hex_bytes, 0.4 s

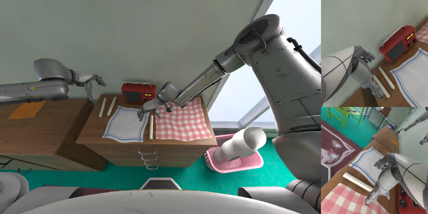R -63 560 366, 0 100 -3, -100 0 -3, 104, tips 9 -10 133, 25 112 135, 6 113 135, -11 113 131. L -361 419 457, -2 100 6, -22 5 -97, 104, tips 9 10 133, 25 -112 135, 7 -113 135, -11 -113 131. Base. Head 0 50. Camera 1528, 0 78 63, 100 0 0

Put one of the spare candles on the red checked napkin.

80080080080080080000080080080080080080080080080080080080079D91FA037B28258BC000800800800800800800800800800800800800800800800800800
